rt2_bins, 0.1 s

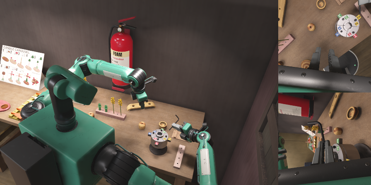R 588 -229 175, 27 93 -25, 27 -32 -91, 4. L 501 -57 302, 24 -1 -97, -58 -80 -13, 19. Base. Camera -334 -578 1085, 68 44 -58, 56 -83 3

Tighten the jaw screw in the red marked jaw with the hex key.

0 117 128 131 131 104 141 255 122 111 126 128 135 131 211 128 128 128
